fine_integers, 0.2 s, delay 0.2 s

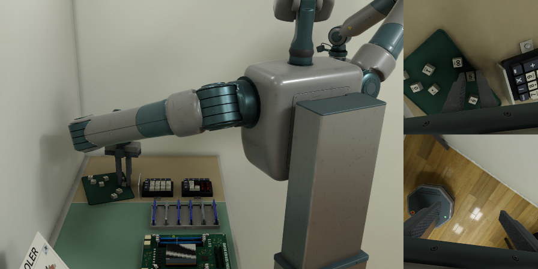R 393 -456 322, 0 0 -100, 0 -100 0, 128. L 654 310 20, 0 0 -100, -60 -80 0, 23. Base. Camera -914 805 889, 82 -43 -38, -46 -89 2
39337,-45603,32232,-31394,-2,33,12800,65416,30979,2013,-29813,9877,-10,2290,0,0,0

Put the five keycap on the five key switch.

39347,-45594,32230,-31390,-2,26,12800,65420,30940,2659,-29816,9878,-10,1500,-8,-5,-1
